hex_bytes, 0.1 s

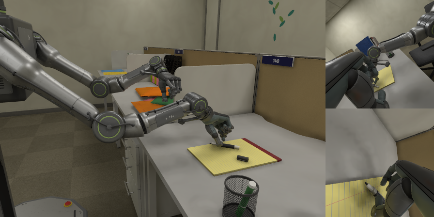R 259 417 868, 46 86 -23, 46 -1 89, 16, tips 20 33 127, 20 81 128, 8 52 86, -12 48 76, -25 47 68. L 30 266 1012, 14 91 -39, -38 42 82, 27, tips 19 -25 128, 20 -87 129, 8 -52 88, -12 -48 78, -25 -47 71. Camera 437, 0 29 96, 100 1 0

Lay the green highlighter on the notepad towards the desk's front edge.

76B7627898127E882ACFB7FC7D180C7FC82081280080081C8008038157FD800810800800800800800800C40800800800800800800800800800800800800800800800
